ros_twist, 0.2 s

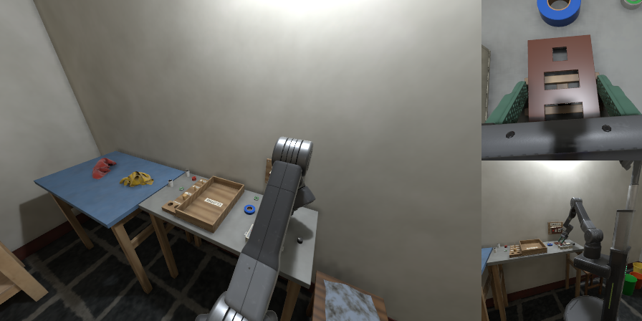R 580 -206 32, 29 54 -79, 88 -47 0, 85. Base. Camera -77 -6 720, 88 -4 -47, -4 -100 0

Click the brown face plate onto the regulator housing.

twist: {linear: {x: -0.013, y: 0.010, z: 0.119}, angular: {x: 0.01, y: 0.01, z: 0.00}}
gripper: {position: 0.073}
cmd_vel: {linear: {x: 0.000, y: 0.000}, angular: {z: 0.00}}
